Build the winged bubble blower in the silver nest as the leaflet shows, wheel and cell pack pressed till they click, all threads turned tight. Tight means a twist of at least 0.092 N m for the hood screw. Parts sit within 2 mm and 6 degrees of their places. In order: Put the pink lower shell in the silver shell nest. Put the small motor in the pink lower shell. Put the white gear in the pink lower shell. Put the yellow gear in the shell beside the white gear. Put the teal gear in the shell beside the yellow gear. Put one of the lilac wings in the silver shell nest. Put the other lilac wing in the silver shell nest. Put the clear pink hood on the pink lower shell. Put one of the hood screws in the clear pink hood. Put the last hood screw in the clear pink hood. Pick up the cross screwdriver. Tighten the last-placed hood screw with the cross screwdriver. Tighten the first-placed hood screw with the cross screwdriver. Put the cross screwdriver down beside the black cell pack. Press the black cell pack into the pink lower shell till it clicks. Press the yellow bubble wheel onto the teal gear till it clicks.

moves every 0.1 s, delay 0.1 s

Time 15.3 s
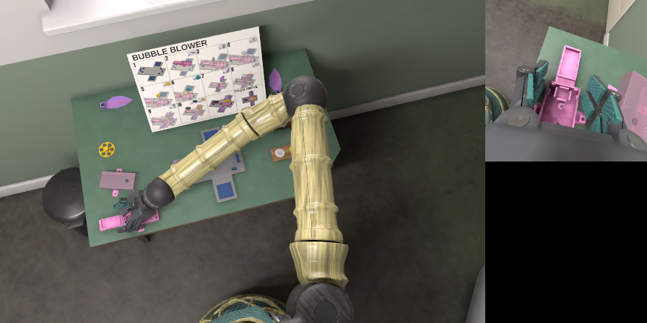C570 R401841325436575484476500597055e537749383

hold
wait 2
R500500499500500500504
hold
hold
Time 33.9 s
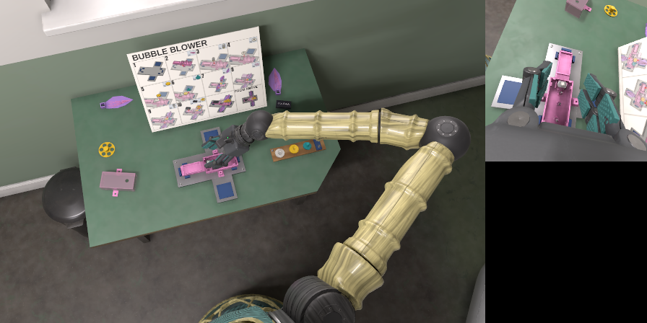C570 R476823373434575495492500600059e630752345

R553496512500527499500
R555498512500528498500
R557501513499529498500
R558504513499530498500e529534445
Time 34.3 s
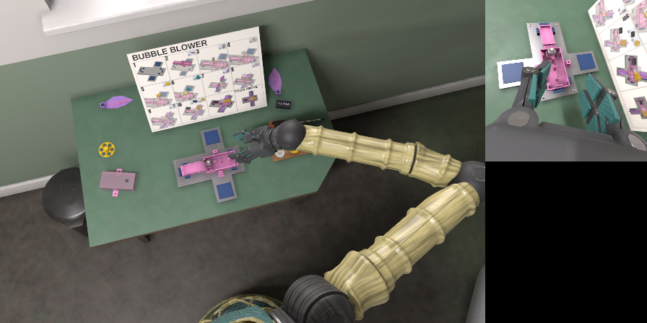C570 R500822378439576521532500595059e648772320

R555507512500528498500
R550511511500525498500
R536514508500519499500
R521516505500511499500
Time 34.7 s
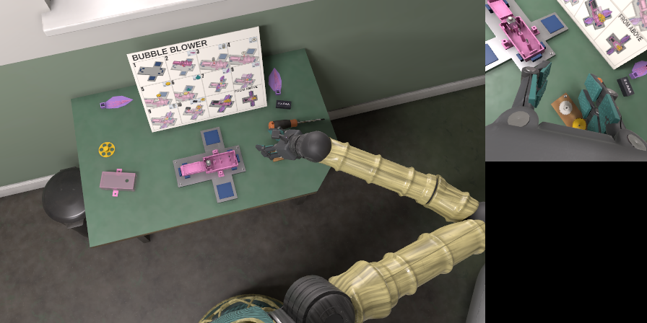C570 R522825383452577541566501575059e656782301

R509512502500505499500
R503506500
hold
hold
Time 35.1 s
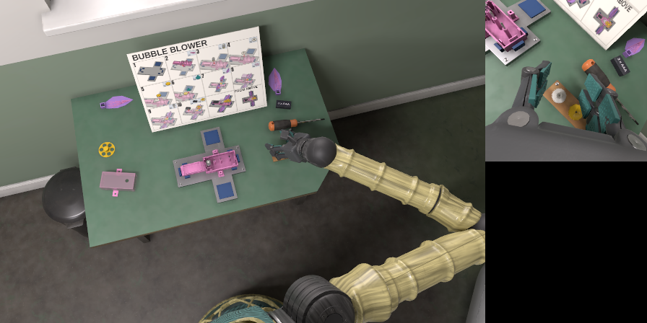C570 R526829384456578545571500570059e656783299

hold
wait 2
R499499500
hold
hold
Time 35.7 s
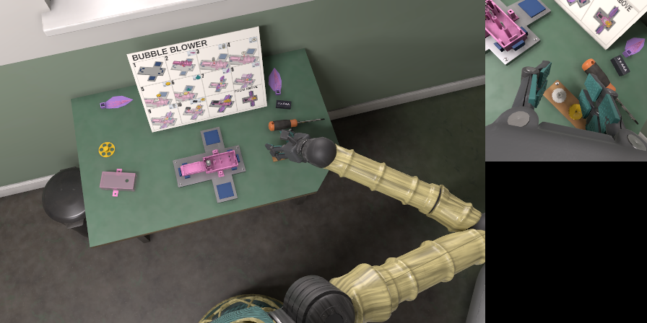C570 R526829384456578545571500570059e656783299

R500508499500500500484
R501516498
R501520498500501500500
R500519499
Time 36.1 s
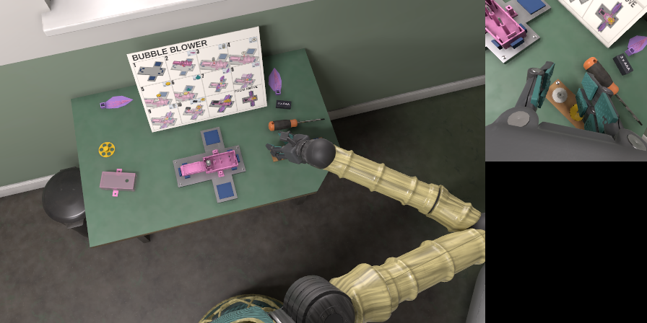C570 R526834384456578545571500570043e656783299

R500515499
R500510499
R500505499
hold
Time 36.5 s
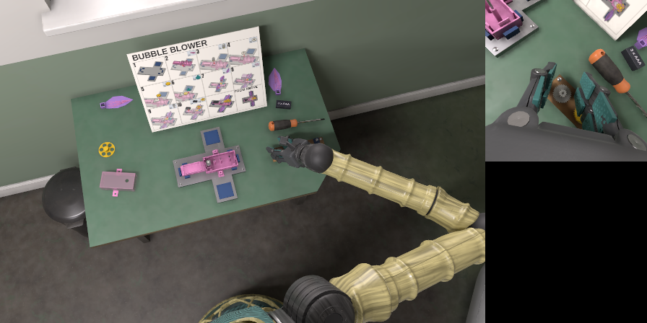C570 R526840384456578545572500570043e656783299

hold
R500499500500500500482
hold
hold
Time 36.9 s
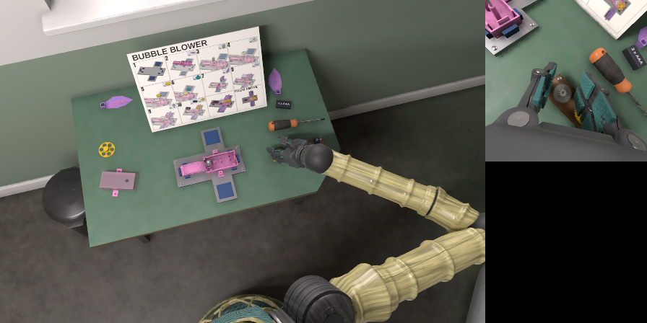C570 R526840384456578545572500570030e656783299

hold
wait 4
R499488500
R498475500500499500500
R493467498500497500500
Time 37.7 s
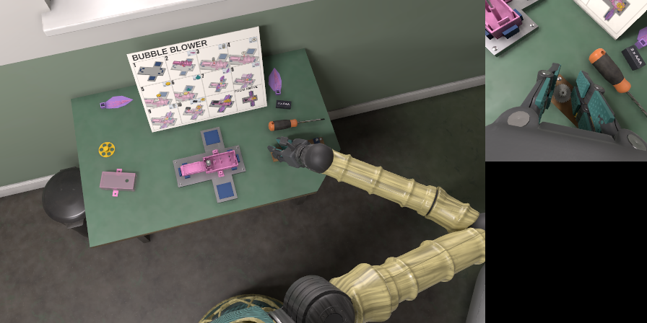C570 R526836384456578545572500570030e656783299

R484466496500494500500
R467472494500488500500
R452481491500482500500
R443489489500477500500
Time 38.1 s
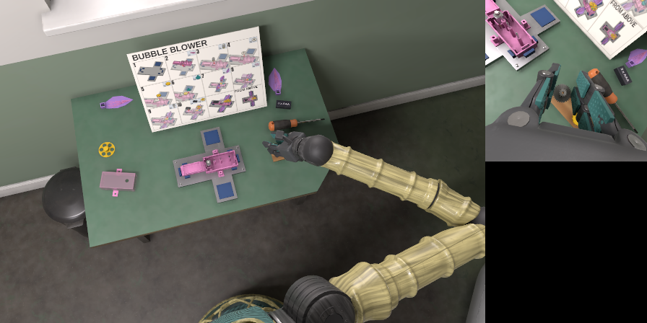C570 R516824382450578539562500579030e652776311

R440493488500476500500
R440497488500476500500
R442501488500477501500
R445504488499478501500
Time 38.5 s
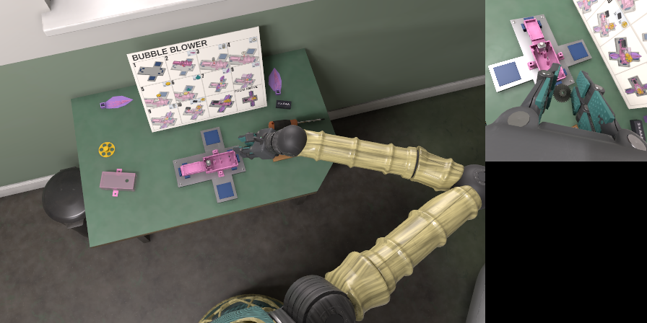C570 R491822377441578519531500595030e638759336

R449507488499479501500
R460509491500483500500
R474511494500489500500
R488508497500495501500
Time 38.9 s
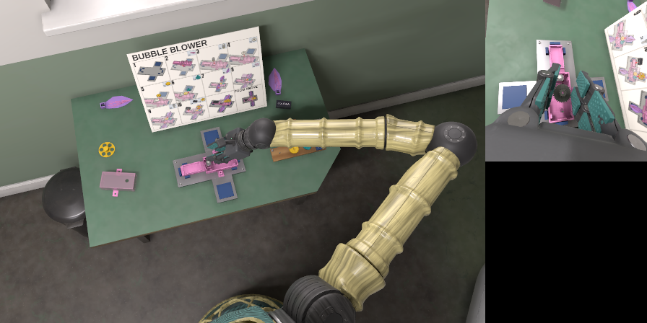C570 R472825373438578502504501600030e621746353

hold
hold
hold
hold
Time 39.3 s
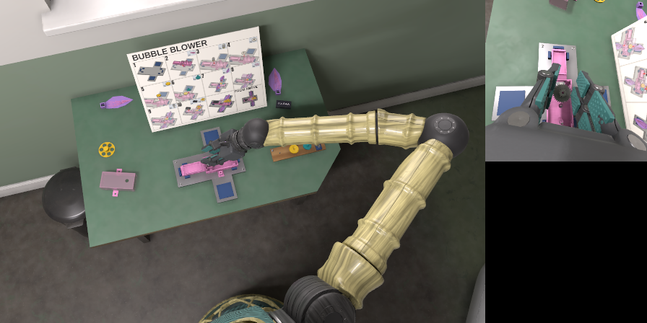C570 R470826372437578500501501600030e619746354

R500502500
R501504500
R501505500
R500505500
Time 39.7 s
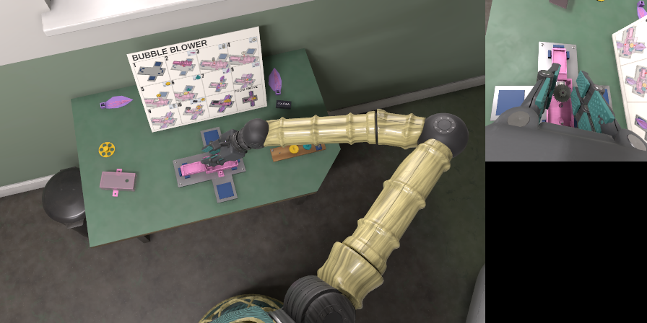C570 R470828372437578500502501600030e619746354

R499505500
R499505500501500500500
R500505500
R500506500
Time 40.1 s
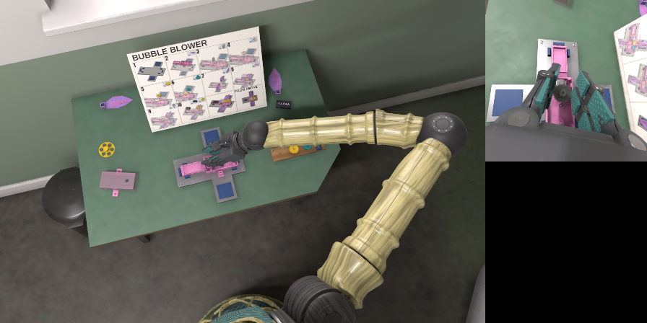C570 R470830372437578501501500600030e619746354

R500507500
R500506500
hold
hold
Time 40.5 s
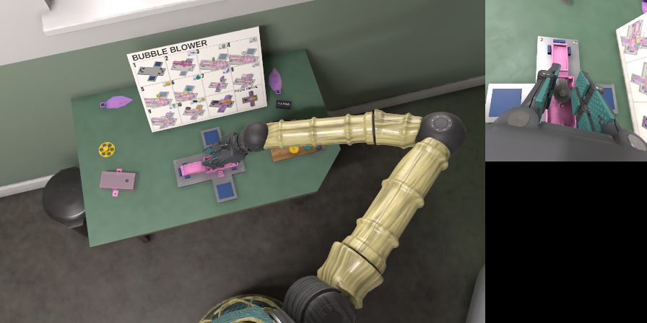C570 R470832373437577501502500600030e618746355

R500500500
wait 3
R499500500500500500510
hold
R500501500
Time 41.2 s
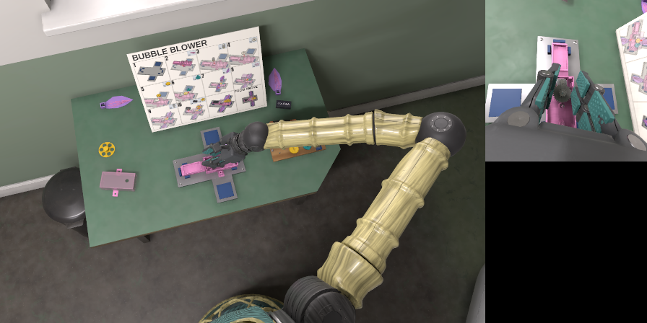C570 R470832373437577501502501600035e618746355

R500501499
hold
hold
R501487500
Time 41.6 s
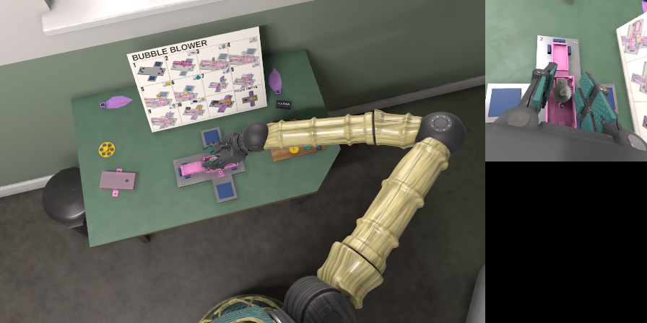C570 R470832373437577501502500600040e618746355

R507476501500501500519
R525476504500505500500
R542483508500508500500
R551489510500509500500
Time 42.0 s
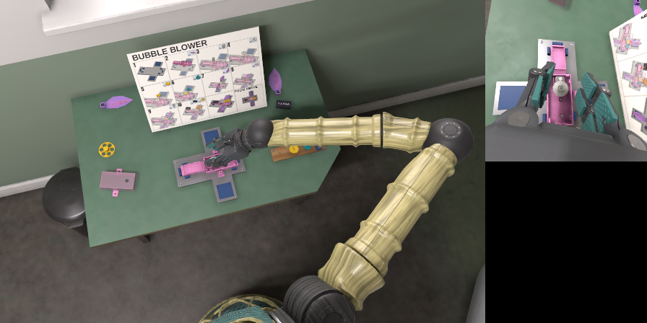C570 R478824374437578504507500600060e631753344

R554493512500510500500
R556496512500510500500e541541443
R559498512500511500500e536538441
R562501512500512500500
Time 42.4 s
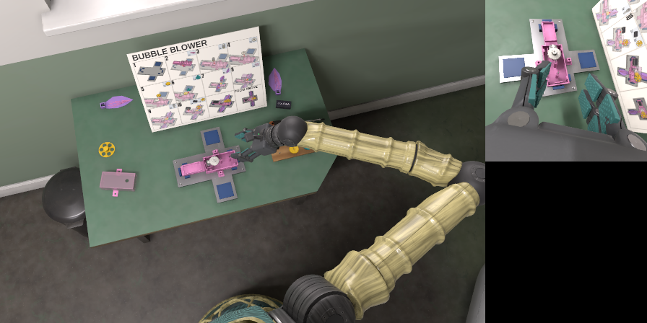C570 R501821379438577513521500598059e649771319

R562504513500512500500
R560507512500511500500
R556510511500510499500
R544513509500508499500
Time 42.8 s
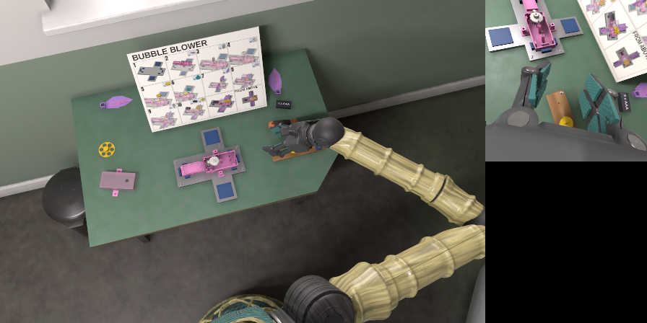C570 R527823384440576523537501593059e658784295

R528516506500506499500
R514512503
R504505501
R500501500
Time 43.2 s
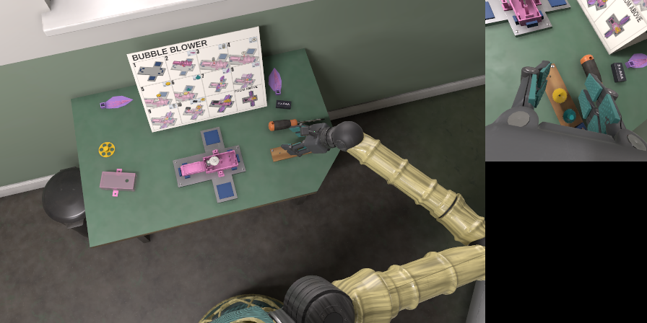C570 R538828386442577527543500590059e659786288

hold
R500500499500500500484
R500505499
R499513499
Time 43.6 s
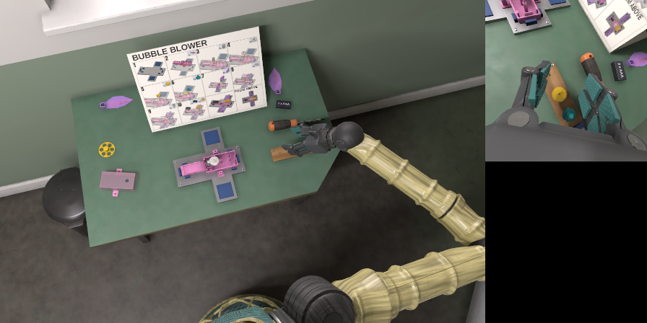C570 R538829386442577527543500590046e659786288

R499518499
R500518500
R500516500
R499512500
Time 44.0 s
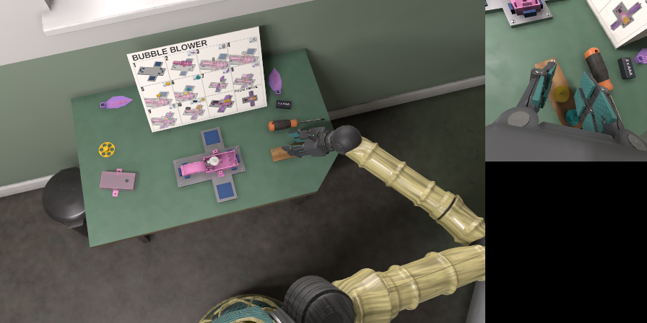C570 R538836386442577527543500590043e659786289

R499507499
R500502499
hold
R500499499500500500482
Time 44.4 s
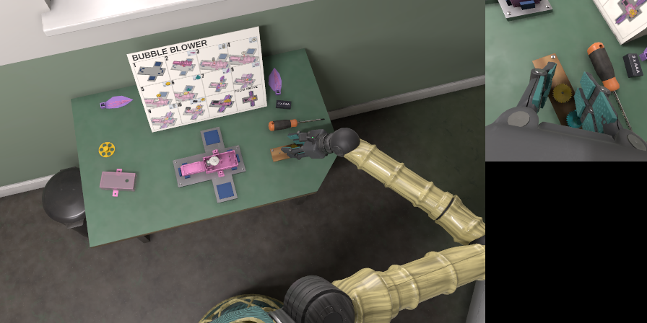C570 R538839386442577527543500590043e659787289

hold
R499499500
hold
hold
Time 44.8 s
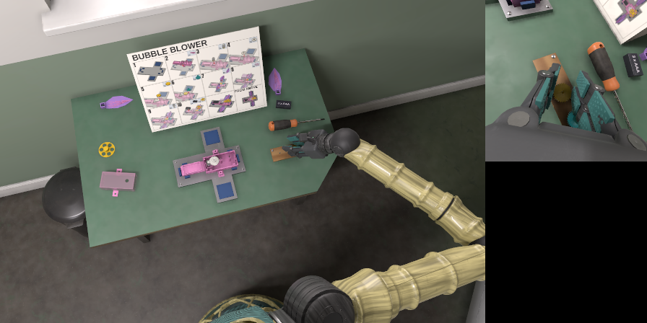C570 R538839386442577527543500590030e659786289

hold
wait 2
R500487500
R498473499
R488466497500498500500
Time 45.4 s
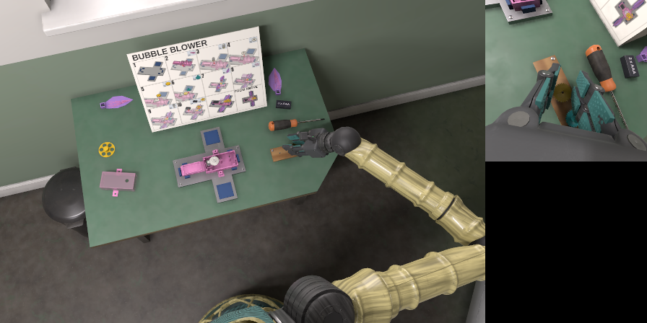C570 R538833386442577527543500590030e659786288

R475467496500495500500
R459475493500492500500
R446483489500490500500
R438489487500488500500
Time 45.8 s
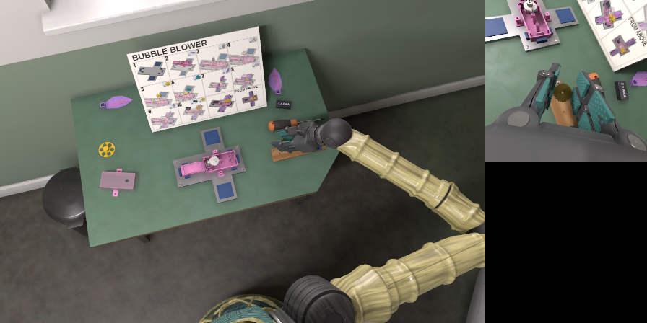C570 R522823383440577521533500594030e655780303

R436493487500487501500
R438498487500487501500
R441500488500488500500
R443503488500489500500
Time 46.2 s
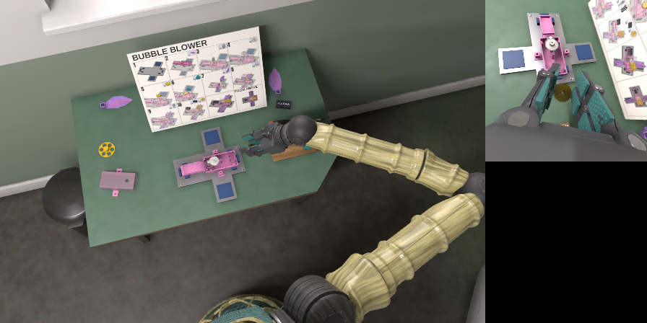C570 R495821378437577510515500599030e643764329

R444506488500489501500
R456508491500491501500
R473510494500495500500
R487508496500498501500
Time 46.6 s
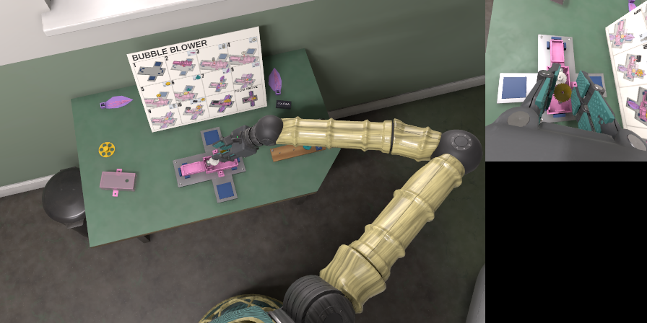C570 R477825374437577501503501600030e627750347

R496503499500499501500
hold
hold
hold
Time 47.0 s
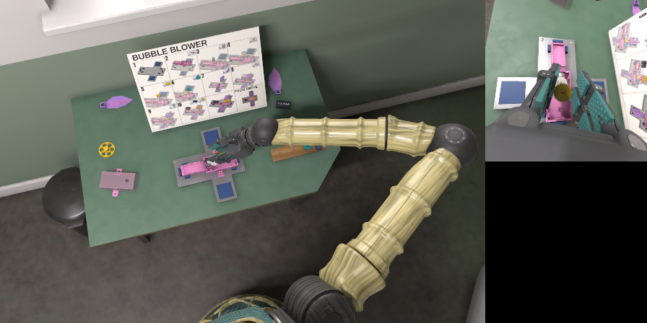C570 R475825374436577501502501600030e626750349

R500502499
R500504499
R500505499
R500506500
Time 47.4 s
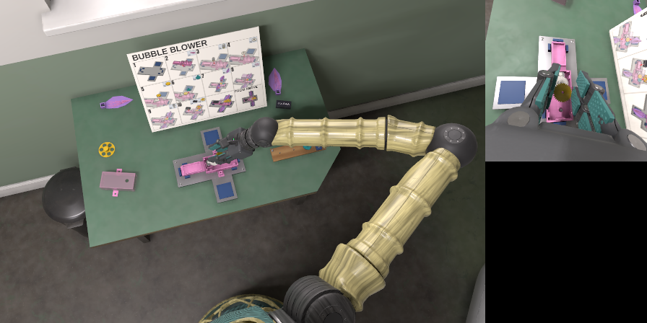C570 R476827374436577501502501600030e626750349

R500506500
R500505499
R500505499
R500505500
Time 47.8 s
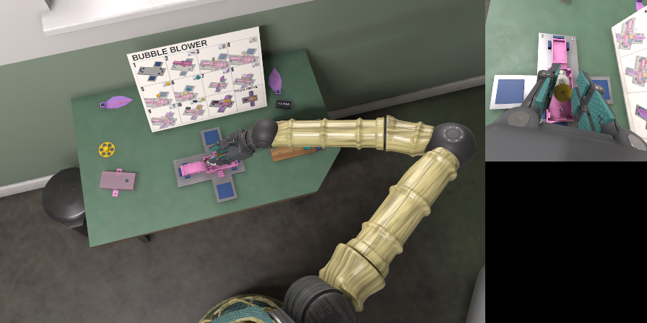C570 R476830374436577501502501600030e625750349

R500505500
R500505500
R500504500
hold
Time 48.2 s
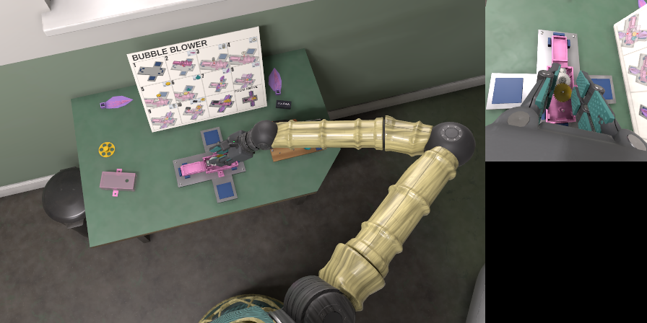C570 R476831374436577501502501600030e625750350

R500501499
hold
R500501499500500500510
hold
R499500500
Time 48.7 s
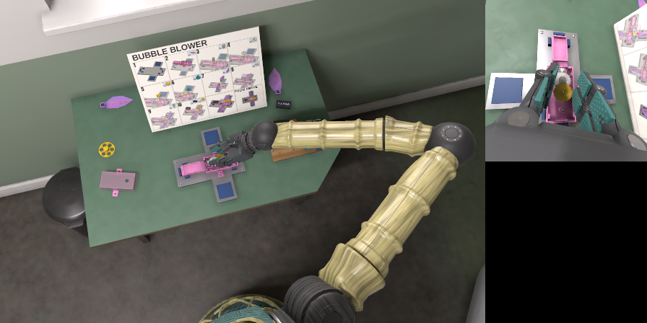C570 R476832374436576501502500600040e625750349

R499499500
hold
hold
R501488500
R505478500500501500515
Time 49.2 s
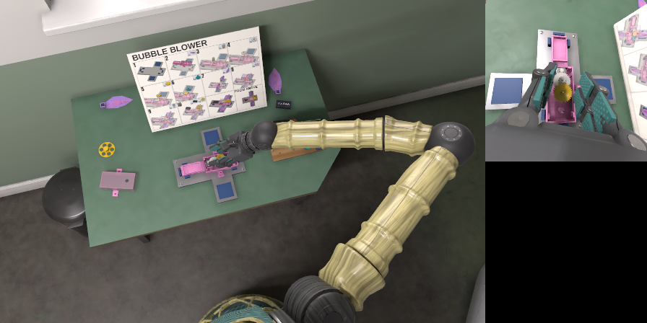C570 R476831374436577501502501600040e625750349

R521478504500504500500
R538485507500506500500
R551490510500508500500
R556493512500509500500
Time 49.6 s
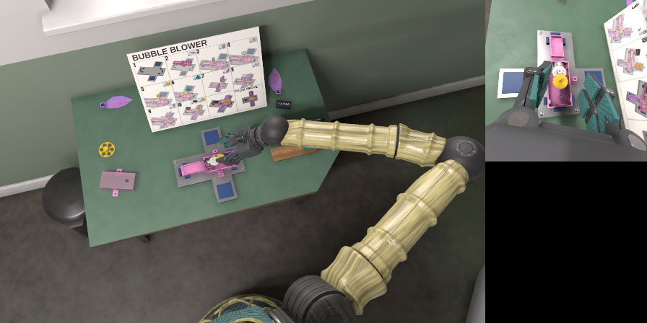C570 R488823376436576505508500600055e640761333

R557495512500510500500e535540443
R558497512500510499500
R558500512500510499500
R559502512500510500500
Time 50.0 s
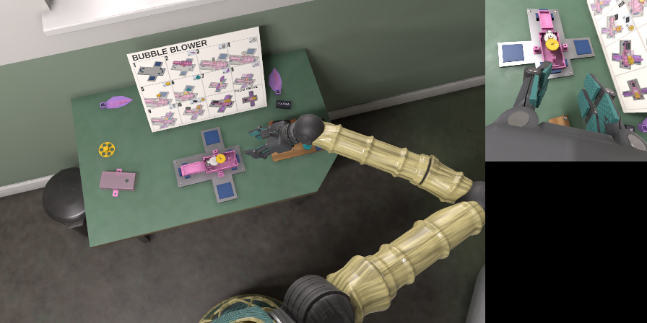C570 R512821381437576514523500597055e653778309

R559504512500510500500
R558506512500510499500
R553509511500509499500
R546511510500508499500
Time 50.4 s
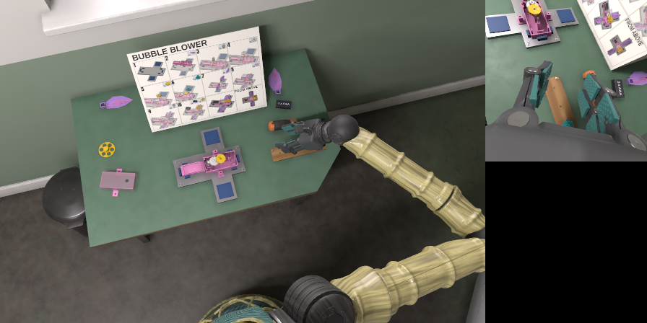C570 R537823386440576523537500593055e659788288

R532514507500506499500
R518514504
R507509502
R502502500
